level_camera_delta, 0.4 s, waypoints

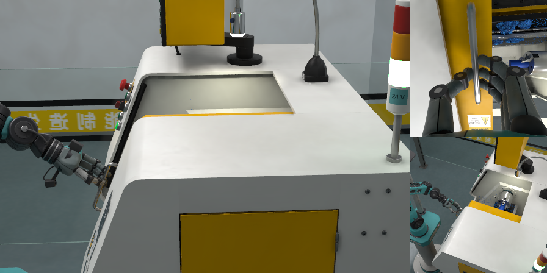R -262 699 1564, 83 56 2, -3 1 100, 4, tips 0 -13 122, 19 6 122, 0 5 123, -19 4 122. Camera 1871, 0 35 94, 100 1 0

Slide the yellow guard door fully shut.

R495500596500499500496t500521489i500495497m500492497r500495498
